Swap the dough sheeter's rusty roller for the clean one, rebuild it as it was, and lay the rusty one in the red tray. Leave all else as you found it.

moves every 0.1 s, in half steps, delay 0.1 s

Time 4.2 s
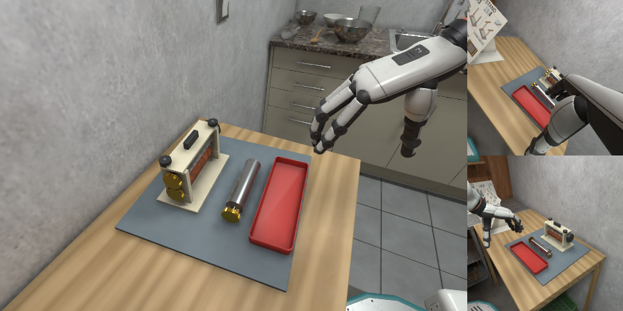C542 R561572338499600500400499510136t521485675i530648677m506649678r482650673l460647646e643502250

hold
B505500500
B516500500
B526500500
B526500500
B514500500
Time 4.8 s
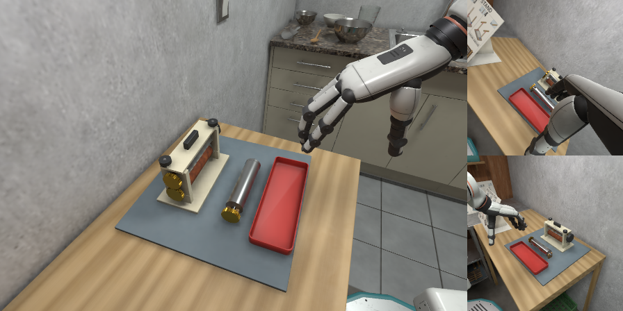C542 R553572339499600500400499510136t521484675i530648677m506649678r482650673l460647646e637502250

hold
hold
hold
hold
hold
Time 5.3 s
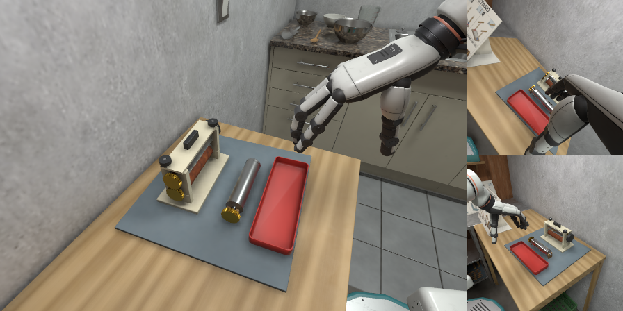C542 R551572339499600500400499510136t521484675i530649677m506649678r482650673l460647646e634502251

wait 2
Rr500499500
Ri502500500m501500500r500474501l501492504
Ri503500500m502500500r501432485l504456509
Ri503500500m503500500r503415443l509417484
Rr503445429l509423442
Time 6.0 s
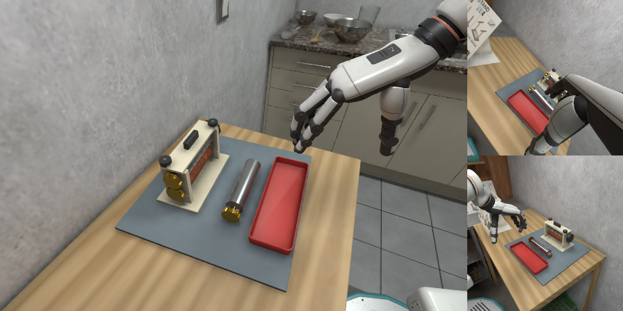C542 R551572339500600500400500510136t521484675i532648677m507649678r483593664l463613655e634502251

Rr502481450l505464438
Rl500496461
Rr501500497l501501490
R500498500t500502501i500495501m500498500r500501493l501500494
R499490501t500507501i500489501m500492500r500501494
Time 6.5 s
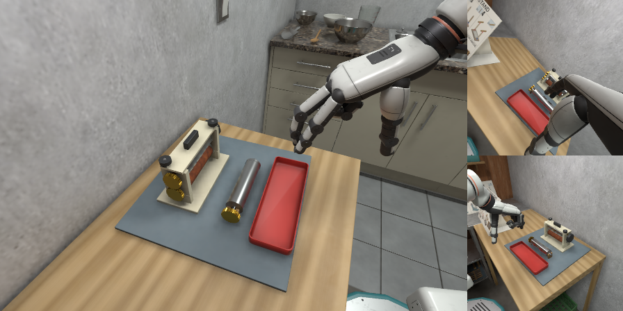C542 R551572339499600500400499510136t521484675i533648677m509649678r486556600l470555588e634502251

R494480503500502500500t500513501i500486500m500488500
R482480513500508500500t500513501i500489500m500488500
R470490524500512500500i500489500m500488500
R453500536500518500500i500488500m500488500
R441508543500522500500i500489500m500488500
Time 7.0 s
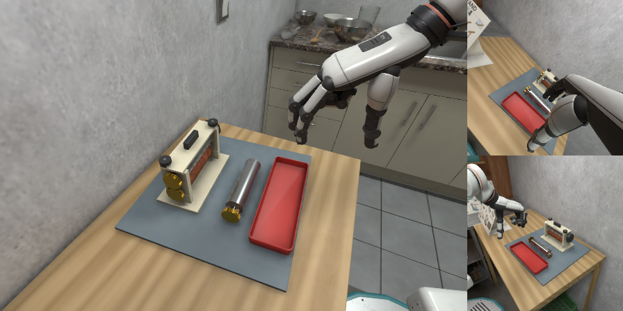C542 R545568344500600499402500519104t522501678i533625678m509629678r486557594l470555584e632501256

R436510549501526501500t500502498i500488500m500488500
R433510552503528503500t500509499i500488500m500488500
R430510552503528503500t500511500i500488500m500488500
R430510552503528503500t500512500i500488500m500488500
R430510552503526503500t500512500i500488500m500488500
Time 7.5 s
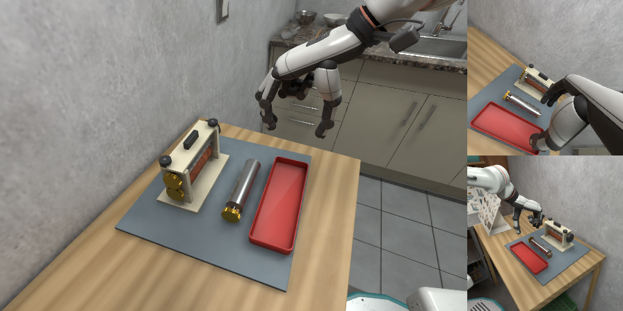C542 R528571357501600498409501541078t522510677i533607678m509611678r486557594l470555584e625500267

R430510552503526503500t500512500i500495500m500489500
R430510552503528503500t500512500i500496500m500495500
R430510552503528503500t500511500m500496500
R430510552504528501500t500511500
R433510552504528501500t500507499i500496499m500495499r500500498
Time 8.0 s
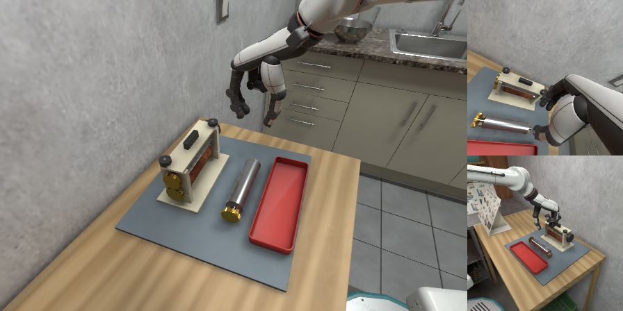C542 R509574372501600498422502563047t522529677i533597678m509598678r486557594l470555584e611502282

R430510552503528503500t499500500i501500500m501500500r500500499
R430510552503528503500t499500500m501500500
R434510551504526501500t501514497i499495499m500495498r500501498l500501498
R438510546504524501500t500501500i500501500m500501500r500500501l500500501
R449512540501522501500t500499501r500500501l500500501
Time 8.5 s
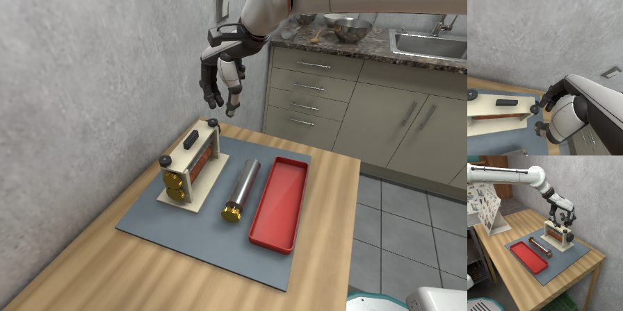C542 R490577387501600499441501581032t522540675i533593677m509593677r486557592l470556583e594509295

R462518530501516501500
R479520516
R495520506503504503500
R503512500
hold
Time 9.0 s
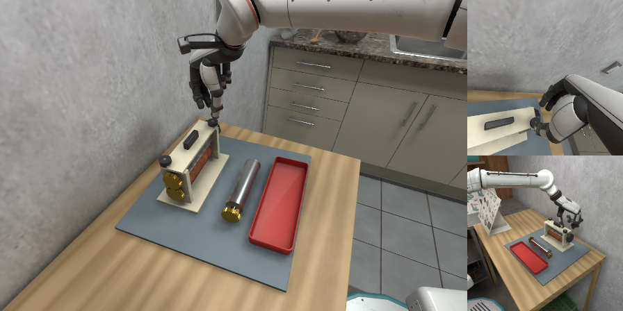C542 R483583393500600499450500587040t521536677i534597678m509597678r486557594l469555585e584516301

hold
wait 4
R504494498
hold
hold
hold
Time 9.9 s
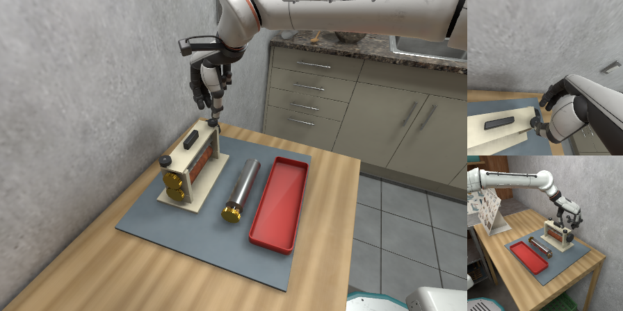C542 R483583392499600500450500587040t521536677i534597678m509597678r486557594l469555585e584516301

R504506496
R505516494
R505522494
R506522497500500500500
R503518500
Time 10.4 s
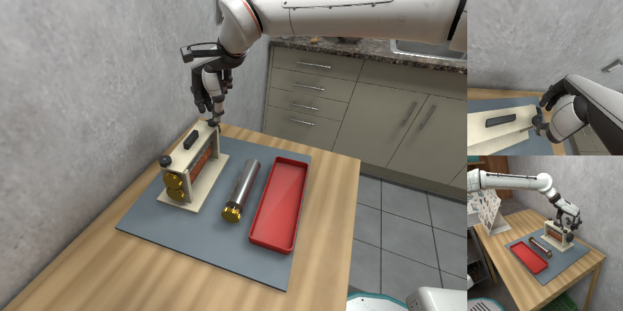C542 R484586392500600500450500587040t521536677i534597678m509597678r486557594l469555585e585516301

R502510504
R508504512
R514502523
R508502529
R497500530t499505499
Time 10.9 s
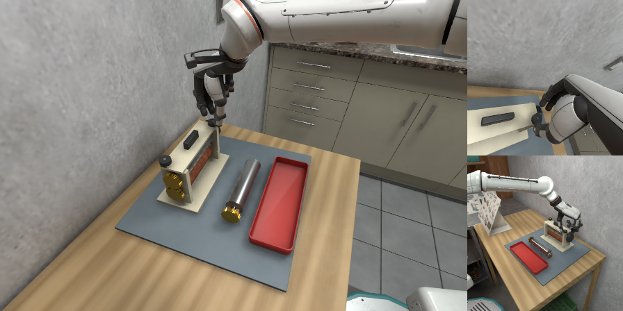C542 R485589394500600500450500587044t522532677i534597678m509597678r486557594l469555585e585516302

R487500526t499507499
R479500516t502509499
R473500505t504509499
R470500494501502501500t506508499
R474502481t508504500
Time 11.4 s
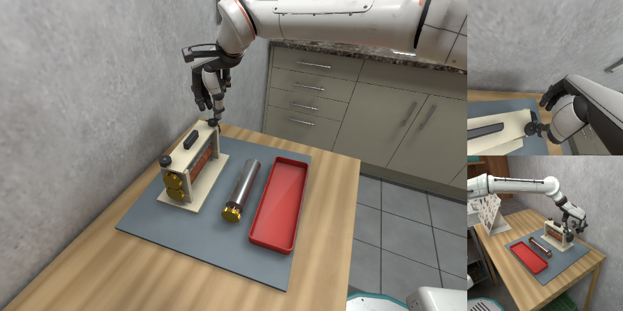C542 R482589401500600500450500586039t516537676i534597678m509597678r486557594l469555585e580521307

R480500471t510500500
R493500466500502500500t509494501
R507500469t505492502
R519502474t502488503
R526502478t499484504
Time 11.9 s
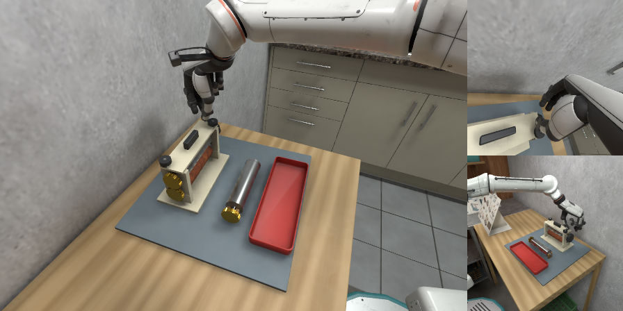C542 R478588395500600500451500587028t527548673i534597678m509597678r486557594l469555585e580520304

R531504490t494482504
R531504504t491485502
R526504516499502499500t490490501
R518504525t490496500
R507502528t493502500
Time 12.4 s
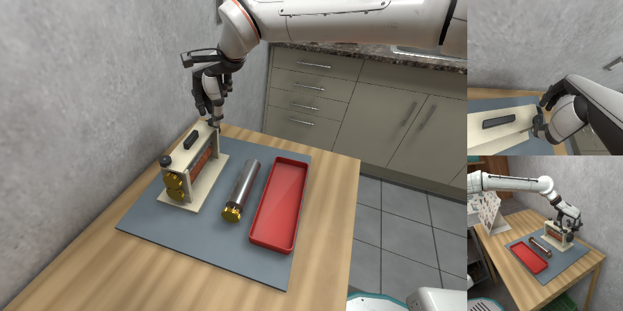C542 R484589394500600500451500587049t524527678i534597678m509597678r486557594l469555585e584517302

R495498523t497504500
R485496516t499506499
R478498509t502507499
R475498501501502501500t505509499
R474498490t508509499
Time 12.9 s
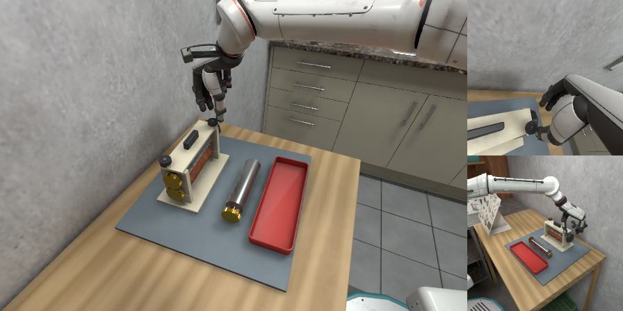C542 R482589400501600499451501587048t513528677i534597678m509597678r486557594l469555585e580521307

R476498475t511507500
R483500468t514503501
R492498468t516497502
R500502476t511490503
R506504484t505488503
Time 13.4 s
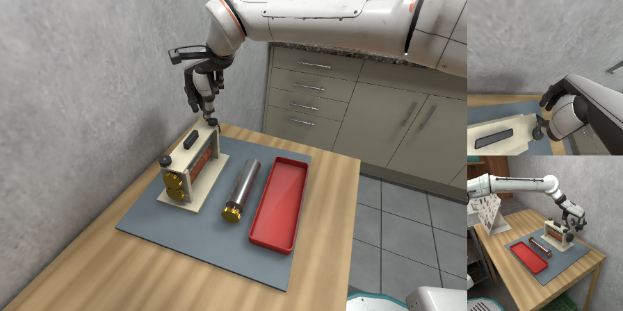C542 R478588397500600500452500587029t523547675i534597678m509597678r486557594l469555585e579522305

R509504487t501486503
R509504487t497486502
R511500488t494488501
R519500488t492490501
R527500492t491493500
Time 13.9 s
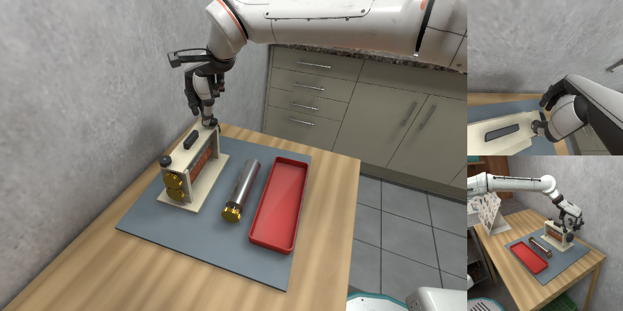C542 R479589393500600500452500588043t529533677i534597678m509597678r486557594l469555585e581519303

R530498500t491497500
R529498510t492501500
R521498519500502500500t494504499
R511500524t497505499
R498500523t500506499
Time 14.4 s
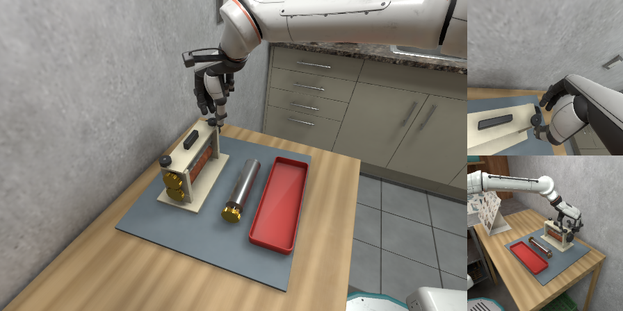C542 R485589395500600500453500588048t518528677i534597678m509597678r486557594l469555585e584517302

R490496520t501506500
R481496515t503507500
R475496507t505508500
R474498493t507507499
R475498480t510505500
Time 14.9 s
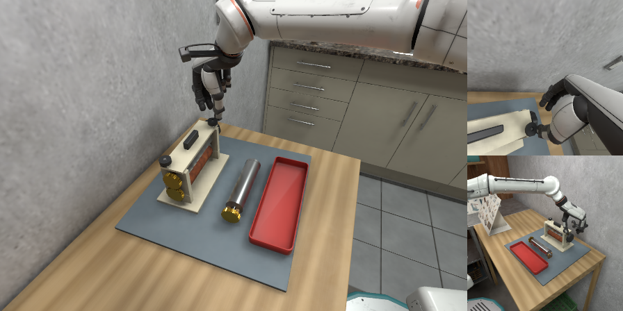C542 R481589401500600500453501588039t514537676i534597678m509597678r486557594l469555585e579522307

R480498471501502501500t512501500
R489498465t513495502
R500500470t509490502
R506502481t504487503
R511504485t500485503
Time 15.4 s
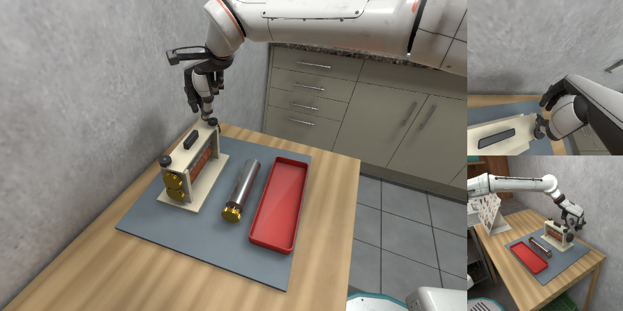C542 R478588396500600501453499588029t526547674i534597678m509597678r486557594l469555585e579521304

R511504488t496486503
R509502490t493488502
R512502490t491490501
R521500492t490493500
R530498497500500500500t490496500
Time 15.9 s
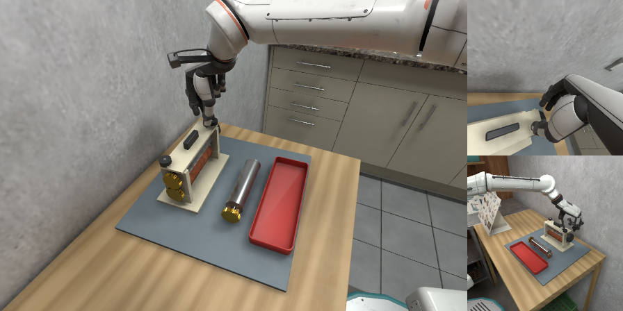C542 R479589393500600500454500589044t528532678i534597678m509597678r486557594l469555585e581519303

R529498507t491500499
R525498515t494504499
R515498522t498505499
R505498524500502500500t500506500
R494498521t501506500
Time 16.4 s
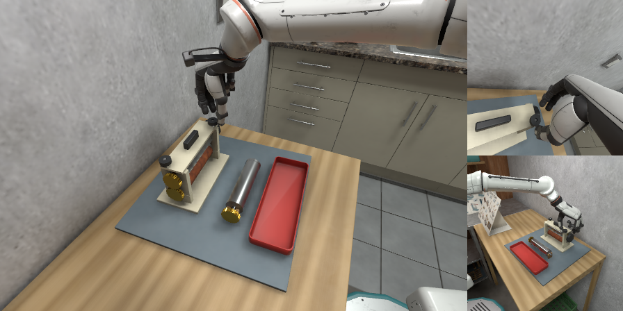C542 R485588396500600500454500589047t517529677i534597678m509597678r486557594l469555585e584517303

R485496516t502505500
R478498509t504507499
R473498500t507507499
R474498487t509506499
R478498477500502500500t511502500
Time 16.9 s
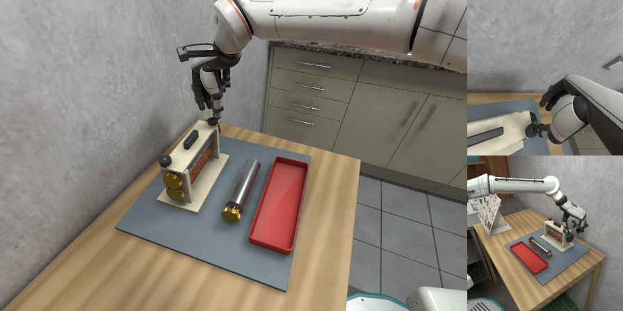C542 R481588401500600500454500589039t514537676i534597678m509597678r486557594l469555585e579522307

R484496467t513498501
R494496462t511492503
R506498473t505488503
R511504483t502485504
R511504488t497484503
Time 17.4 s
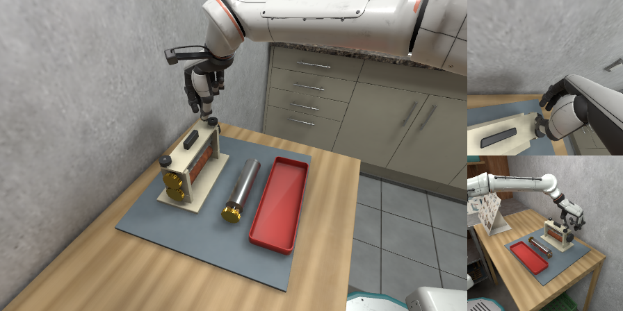C542 R478588395500600500455500589030t529546675i534597678m509597678r486557594l469555585e579521304

R512502490t494487502
R514502491t492490501
R514500494t491494501
R520498496t491498500
R528498496500502500500t492501499
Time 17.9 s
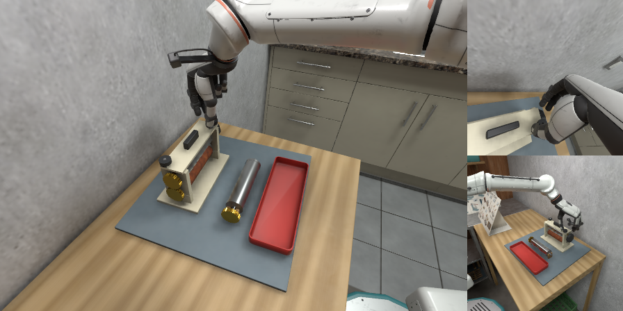C542 R480588393500600500455500589047t526529678i534597678m509597678r486557594l469555585e581519302

R529498483t493504499
R521496471t497505499
R510496477t502505499
Rt504504499
Rt503503500
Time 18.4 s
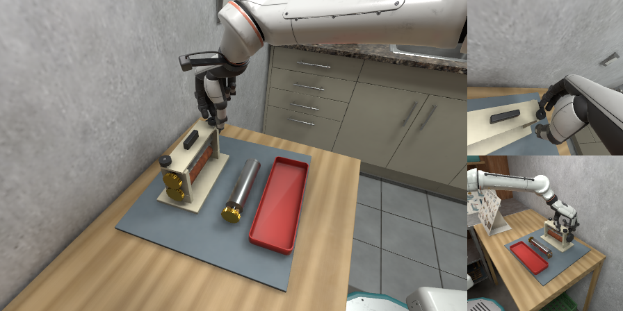C542 R486588389500600500456500590043t518533677i534597678m509597678r486557594l469555585e586514298

R501498499
hold
hold
R495498512
R488498525
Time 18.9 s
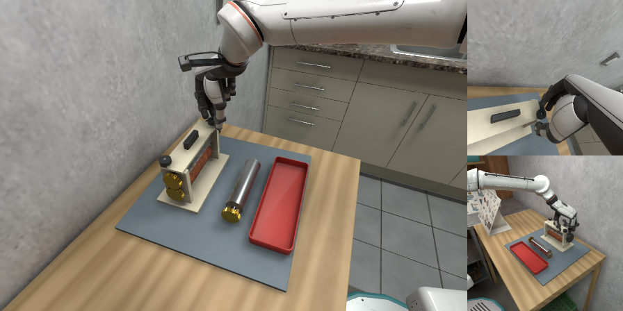C542 R485588390500600500456500590040t521536677i534597678m509597678r486557594l469555585e585515299

R498500528
R510498525
R511498526t500505499
R504498528t499507499
R495500526t500510498
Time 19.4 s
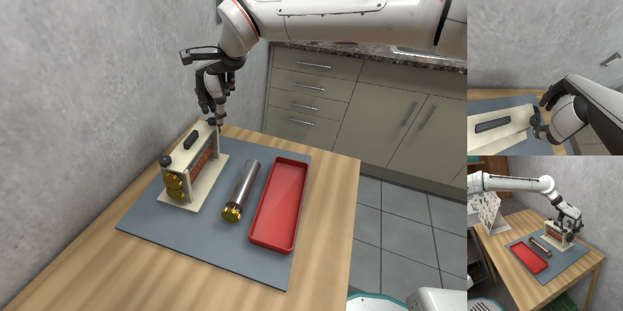C542 R485588396500600499456501590048t520528677i534597678m509597678r486557594l469555585e583517303

R487500520t502512498
R479498514t505512498
R476498505501502501500t507510499
R476498494t506505500
R477498484t507501501
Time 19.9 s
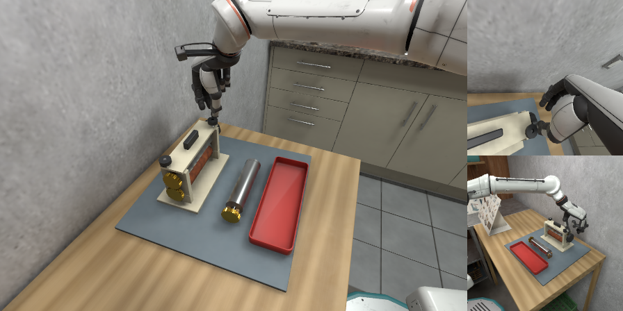C542 R481588401500600499456501590034t518542675i534597678m509597678r486557594l469555585e579522307

R481498477t507497501
R488498472t503494502
R492498455t500492502
R503496440t498491502
R534496455t497494501
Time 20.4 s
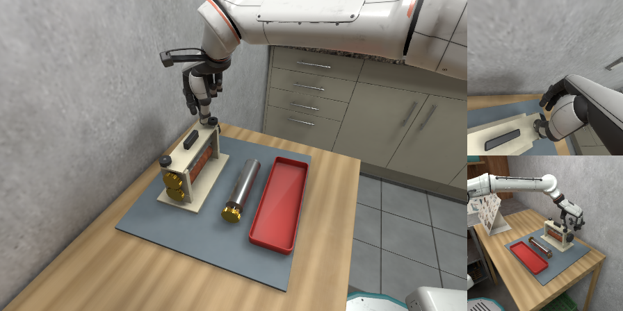C542 R476589393500600500456500590038t525538677i534597678m509597678r486557594l469556585e578522304

R560496482t497498500
R547498497t497500499
R517498499
hold
hold
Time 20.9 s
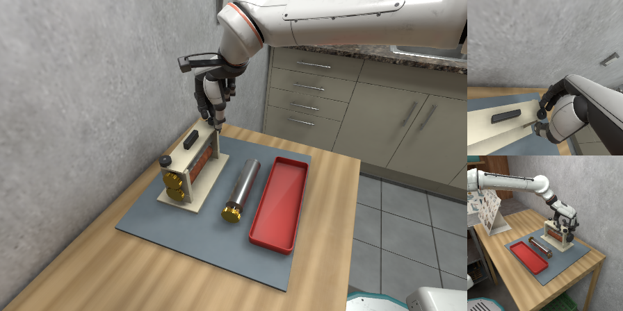C542 R485589389500600500456500590041t522535676i534597678m509597678r486557594l469556585e586514298

R501498501t500502500i500497500m500498500
R503498503t500504500i500495500m500495500
Rt500504500i500495500
Rt500504500i500495500m500495500
Rt500503500i500495500m500495500
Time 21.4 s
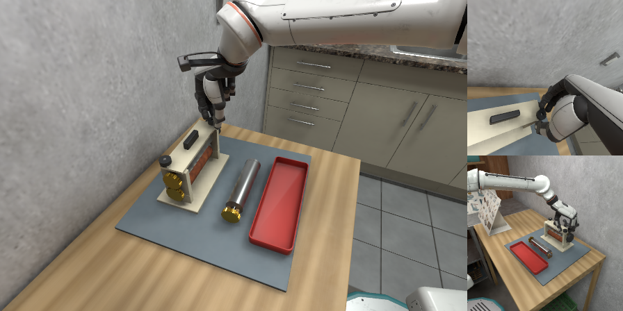C542 R485589389500600500456500590032t522539676i534592678m509593678r486557594l469556585e585515299

Rt500503500i500495500m500495500
Rt500504500i500495500m500495500
Ri499500500m500495500
Rt499504500m500495500
Rt500501499i499496499m499499499
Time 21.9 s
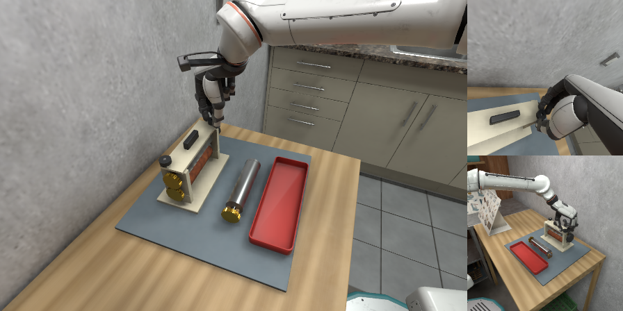C542 R485589389500600500456500590022t522544677i534588679m509586678r486557594l469556585e585515299

Rt500505498i500493498m499498498r500500497l501500498
Rt500507498i499492498m500497498r500500496l501501496
R503498497500498500500t500509498m500496498r500500496
R503498497500480500500t501510498i499492498r500500496l501501496
R504498498500458500500m500495499r500500496l501501497
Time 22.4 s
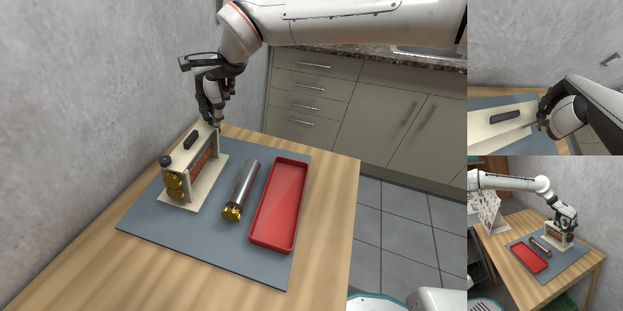C542 R485589389500600500454500589019t521545676i534587678m509585677r486557590l470556581e585515299

R504498498500448500500r500501496l501501497
R506498500500446500500m500495498r500501496l500501497
R506498500499448501500r500501496l500501497
R506498500499446501500
R506498500499444501500r499501497l500501497
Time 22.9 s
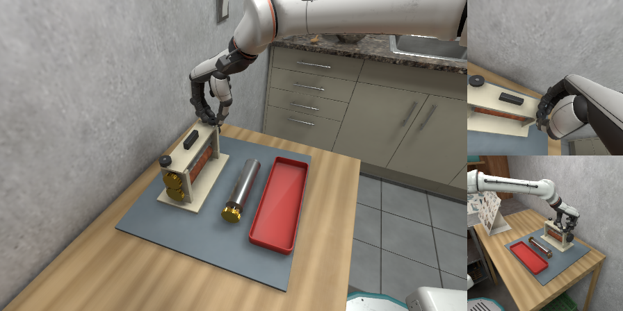C542 R485588390501600501418500557019t522546676i535588678m509585678r486558583l470558575e589514302

R506498500499444501500
R506498500497440500500r499502498
R506496500497436500500
R506496500497434500500
R506496500497440500500i498490497r500502499
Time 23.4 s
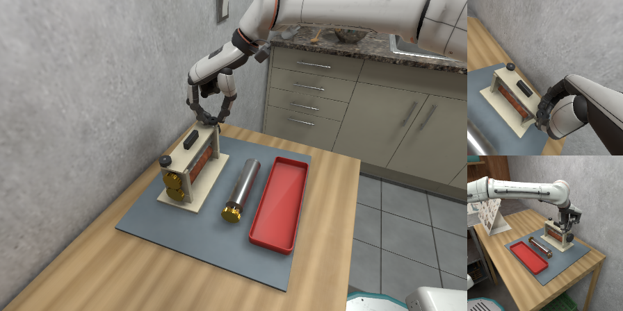C542 R485588390500600501400500502019t521547676i535588679m509586678r486560580l469559573e586522313

R506498500497452500500
R506498500497476500500
Rt502508498
hold
R506498500499500499500
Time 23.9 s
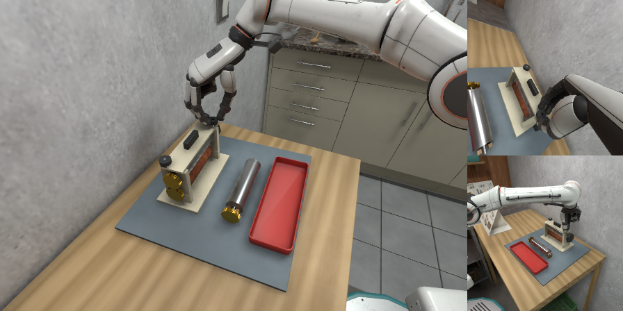C542 R485588390499600501403500474018t521547676i535587678m509585678r486561580l469559573e581533323

hold
hold
R506480500t503507498
R508464500
R523458499500504500500t500506498i498492498m499494498
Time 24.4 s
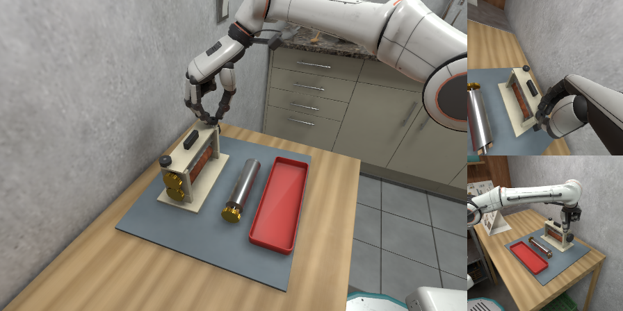C542 R485585390500600500403500474009t523553674i534582677m509584677r486561580l469559573e580535324

R535468500500510500500
R547494499500514500500
R537508498t499492504i501503502m501502503r500496514l501496512
Rt499494504i501501502m501500503
Rt499498502i501499501m500498501
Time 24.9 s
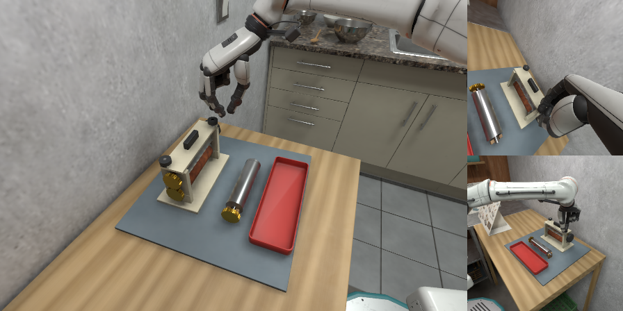C542 R494582390500600500402500481008t522551676i533580678m509580677r486558588l470556580e587526319

R501498499500500500500t500505500i500495500m500495500
Rt500506500i500495500m500495500
R503490497500502500500t500495500i500508500m500508500
R500474497500506500500t500487500i500516500m500516500
R497470497501522501500t500482500i500518500m500520500
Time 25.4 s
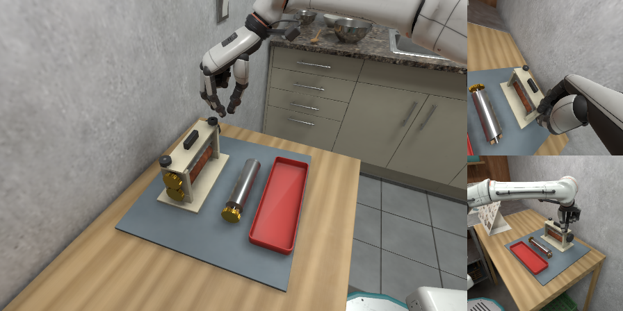C542 R493581390500600499402500483009t521551677i533581678m509581678r486557594l470555585e587526319

R494480495501544501500t500482500i500518500m500518500
R491488495500558500500t500484500i500516500m500515500
R488492495501562501500
R488494495503562500500
R490494493503560500500i500501500
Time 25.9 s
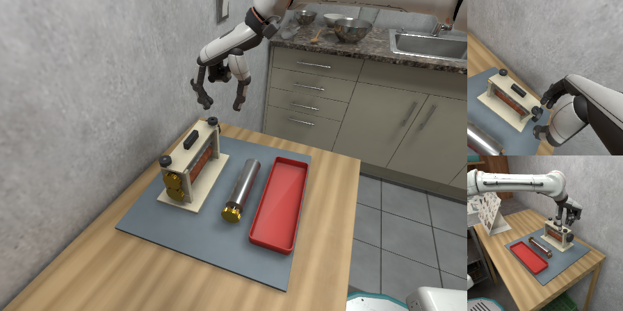C542 R491578390500600498404500529058t521527677i533606678m509606678r486557594l470555585e591517309

R488494495504556501500
R488494495503556500500
R488494495503556500500
R488496495503556500500
R488496495503558500500
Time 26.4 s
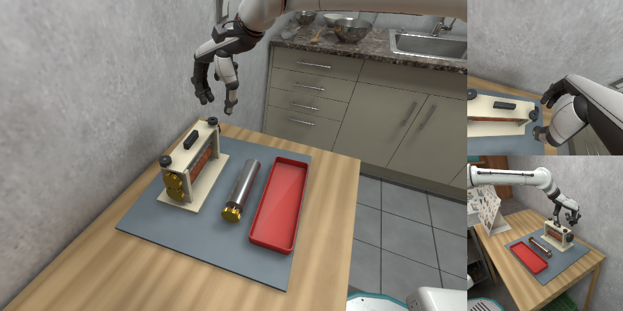C542 R488577389499600499434500575060t521526677i534607678m509606678r486557594l470555585e591512300

R490498496503558497500
R490500496503552497500
R491514498501536499500
R497526497501518499500
R501520499501506499500
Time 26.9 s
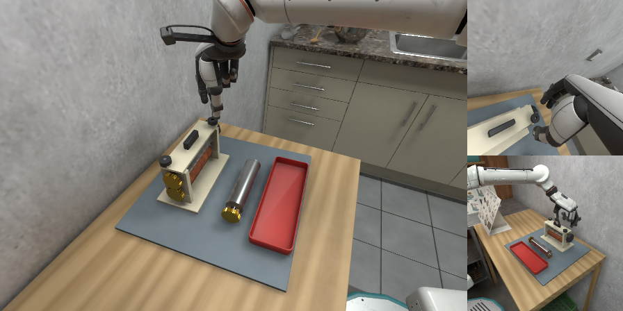C542 R485579389499600499473500596060t521526677i534607678m509606678r486557594l470555585e584515298

hold
hold
hold
R501508499t500503500i500498500m500498500
R501516499t500506500i500495500m500495500
R503526497i500495500m500495500
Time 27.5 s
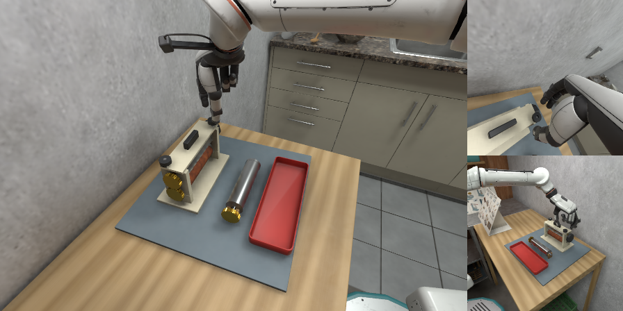C542 R485582389500600500474500597058t521526677i533606678m509606678r486557594l470555585e583516298

R503528497t500505500i500495500m500495500
R503524497t500504500i500495500m500495500
R501516499t500504500i500495500m500495500
R501508499t500504500i500495500m500495500
Rt500504500i500495500m500495500
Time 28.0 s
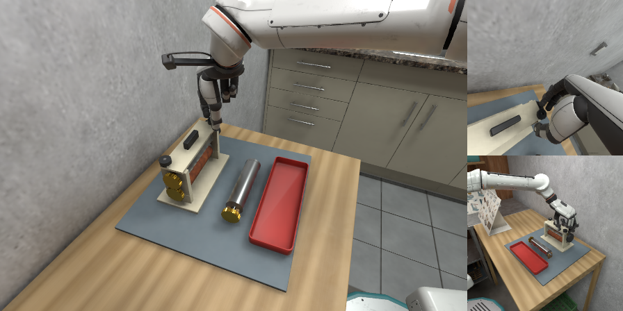C542 R485589389500600500474500597042t521534677i533598678m509597678r486557594l470555585e582516298

Rt500505500i500495500m500495500
Rt500505500i500495500m500495500
Rt500505500i500495500m500495500
Rt500505500i500495500m500495500
Rt500505500i500499500m500495500
